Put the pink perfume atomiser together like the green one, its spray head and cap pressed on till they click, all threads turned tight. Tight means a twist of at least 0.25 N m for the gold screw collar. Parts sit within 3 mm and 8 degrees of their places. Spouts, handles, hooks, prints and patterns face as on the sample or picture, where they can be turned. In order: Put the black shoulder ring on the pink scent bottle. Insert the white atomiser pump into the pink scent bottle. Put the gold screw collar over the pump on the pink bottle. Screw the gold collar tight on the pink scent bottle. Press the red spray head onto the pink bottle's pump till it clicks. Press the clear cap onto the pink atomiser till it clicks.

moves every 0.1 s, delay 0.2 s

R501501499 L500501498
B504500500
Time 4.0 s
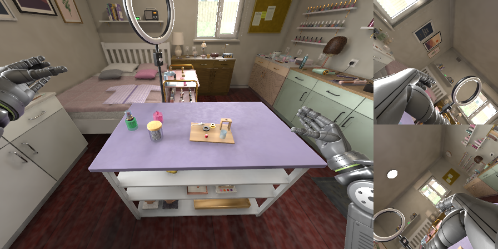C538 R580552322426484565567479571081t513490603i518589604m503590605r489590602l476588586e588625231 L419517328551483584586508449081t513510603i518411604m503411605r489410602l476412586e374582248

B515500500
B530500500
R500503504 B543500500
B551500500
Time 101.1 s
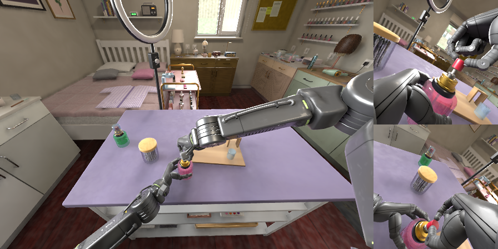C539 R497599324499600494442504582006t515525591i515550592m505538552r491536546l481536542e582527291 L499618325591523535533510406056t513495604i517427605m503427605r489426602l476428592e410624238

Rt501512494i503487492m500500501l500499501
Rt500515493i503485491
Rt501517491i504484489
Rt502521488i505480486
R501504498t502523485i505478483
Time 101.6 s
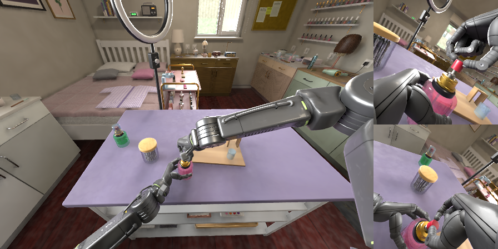C539 R497599324499600494442504582006t515525591i515550592m505538553r491536546l481535543e581528292 L499618325591523535533510406056t513495604i517427605m503427605r489426602l476428592e410624238

R501506497t502521487i505480485l501500500
R501509497t502523485i505478483
R501510497t503524485i506477482
R501511497
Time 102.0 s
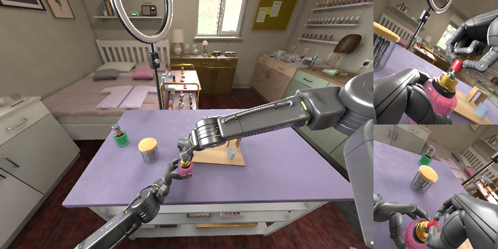C539 R497600324499600494442504582006t515525591i515550592m505538553r491536546l481535543e581528292 L499618325591523535533510406056t513495604i517427605m503427605r489426602l476428592e410624238

R501513497
R502514497
R502513497
R502513497
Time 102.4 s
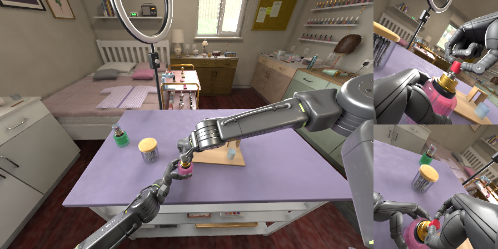C539 R497601324499600494442504582006t516525591i515550592m505538553r491536546l482535543e581529293 L499618325591523535533510406056t512495604i517427605m503427605r489426602l476428592e410624238

R502513497 Lt504464493m500509499l499501500
hold
hold
R503509498i505478484
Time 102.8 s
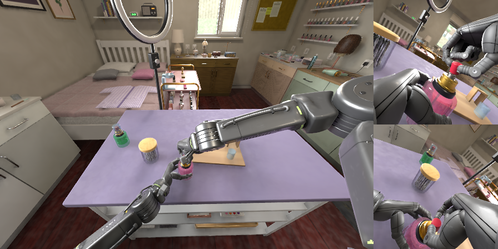C539 R496603324499600495442504582006t518526590i515550591m505538553r491536546l482535543e581530293 L499618325591523535533510406056t512495604i517427605m503427605r489426602l476428592e410624239

R503506498
R503502498
R502499498
R502499498
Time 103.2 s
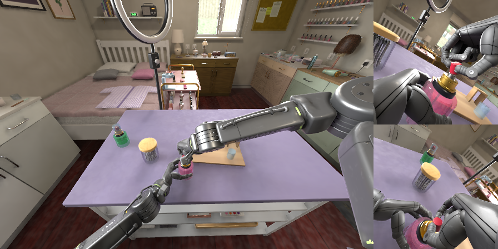C539 R497604324499600494442504582003t519528589i515550591m505538553r491536546l482535543e581531293 L499618325591523535533510406056t512495604i517427605m503427605r489426602l476428592e410624238

hold
Rt499520487i506477482 Ll500502500
hold
R501501497
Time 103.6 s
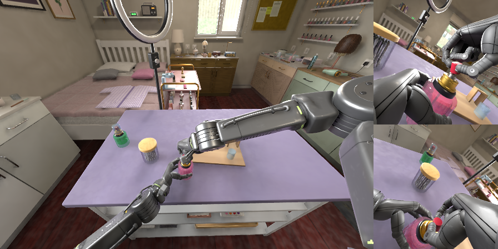C539 R497603324499600494442504582003t519529589i515550592m505538553r491536546l482535543e581530293 L499618325591523535533510406056t513495604i517427605m503427605r489426602l476428592e410624238

hold
R501502497
R502505497 Ll500503500
R502507497
R502509497
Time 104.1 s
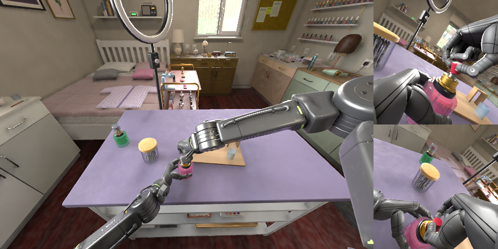C539 R497603324499600494442504582002t519529589i515550592m505538553r491536546l482535543e581530293 L499618324591523535533511406056t513495604i517427605m503427605r489426602l476429592e410624238

R502510497e494506505
R502511498t499517490i504481486e494506505
R502511497t500517490i504483488
R503512497t500518489i504482487
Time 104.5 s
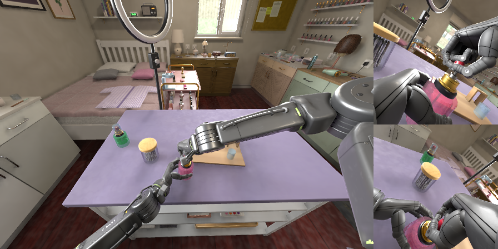C539 R497604324499600494442504582000t519534587i517542588m505538552r491536546l482535543e581531293 L499618325591523535533511406056t513496604i517427605m503427605r489427602l476429591e410624238

R504512497t500520487i505481485
R504512497t500521486i505481484
R504510497t500522485i505481483
R503507497t500522483i505481481
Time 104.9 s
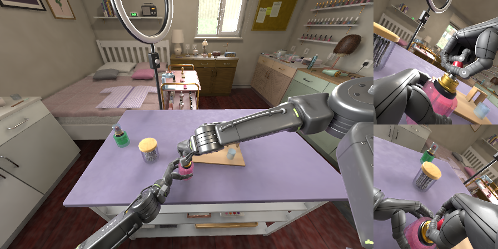C538 R496605324499600495442504582000t519534589i516541590m506539551r491536546l482535543e581531294 L499618325591523535533511406056t513496604i517427605m503427605r489427602l476429591e410624238

R503503498t500521483i505481481
R503501498
R503500498t500521483
Rt500521483
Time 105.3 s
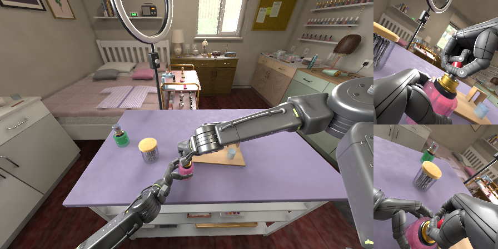C539 R496605324499600494442504582000t520536589i516540591m506539551r491536546l482535543e581531294 L499618325591522535533511406056t513496604i517427605m503427605r489427602l476429591e410624238

Rt497518485i505481481
Rt491489509i499505502m500499504r500499503l501499502
Rt492487510m500499506r500498505l501499504
Rm500499508r500498506l501499505
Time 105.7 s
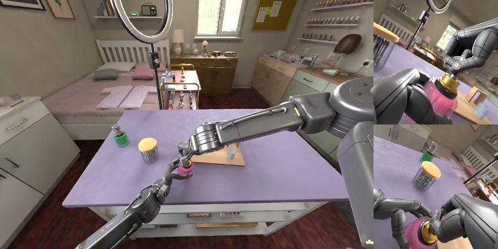C539 R497605324499600494442504582000t523549581i517537590m505538552r491536546l482535543e581531293 L499618324591523535533511406056t513496604i517427605m503427605r489427602l476429591e410624238

R502503497m500499508r500499505l500499504
Rr500499504l500499503
R501501498500500500500i500501499m500500507 L501500499500500500500
hold
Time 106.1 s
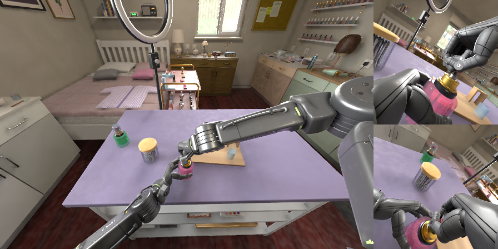C539 R497604324499600494442504582000t522548583i516541592m506536555r491534553l482533548e581530293 L499618325591523535533511406056t513496604i517427605m503427605r489427602l476429591e410624238

Rr500500501l500500501
Rt493490507 L500500498
Ri500499498m499501504
hold
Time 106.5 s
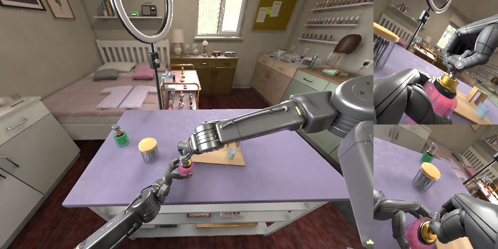C539 R496603324499600495442504581000t522547583i516542593m506536558r492533555l482533550e581530293 L499618325591523535533511406056t513496604i517427605m503427605r489427602l476429591e410624238

R502504498
R502506498i500500499
R502508497
R502510497
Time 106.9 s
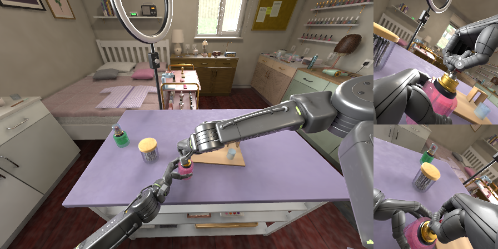C539 R496603324499600495442504581000t522547583i516542593m505536558r492534555l482533550e581530293 L499618325591523535533511406056t513496604i517427605m503427605r489427602l476429591e410624238

R502512497
R503514497
R503514497t494494505i502493495r500500499l501500499
Rt495501501i503485488m500500504r500500498l501500498
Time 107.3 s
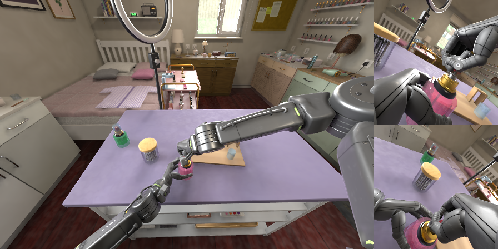C539 R496604324499600495442504581000t522547583i516542592m505537557r492534555l482533550e581531294 L499618325591523535533511406056t512496604i517427605m503427605r489427602l476429591e410624238

Rt497508495i506480480m500500502r500500497
R504508497t497510494i506479479m500500501l501500498
R503505497m500500501r500500498l501500498
R503501497i505481480m500499501r500500498
